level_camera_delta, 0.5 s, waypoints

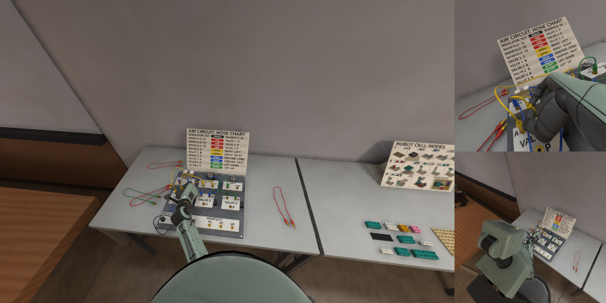R -273 813 523, -61 60 52, 64 -2 77, 0, tips 22 42 128, 25 68 130, 8 54 76, -14 52 67. Base. Head 3 44. Camera 889, 0 70 72, 100 0 0

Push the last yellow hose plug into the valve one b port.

R504508498500500500500t504519491i504482489m500499500r500500500 B500500500
